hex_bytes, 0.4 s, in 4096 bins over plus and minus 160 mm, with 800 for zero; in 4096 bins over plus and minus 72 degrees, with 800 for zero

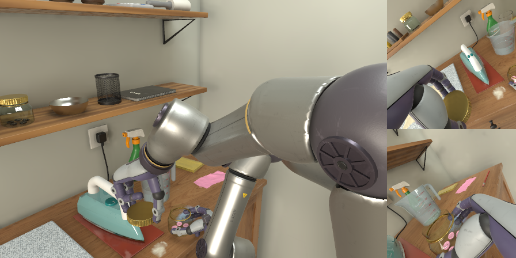R -36 570 730, -84 36 41, 43 -1 90, 71, tips 17 6 137, 26 94 138, 6 94 138, -11 28 73. L -111 365 509, 1 100 1, 84 0 -55, 60, tips 17 -12 137, 26 -88 138, 5 -88 138, -11 -27 71. Camera 603, 0 33 94, 100 0 0

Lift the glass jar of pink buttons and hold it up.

98567D6EE8737FE7D37908008008008008008008008008008007FC7EB7A383A8608007FF51A9267E87FE8048008008008008008007FF7F27ED
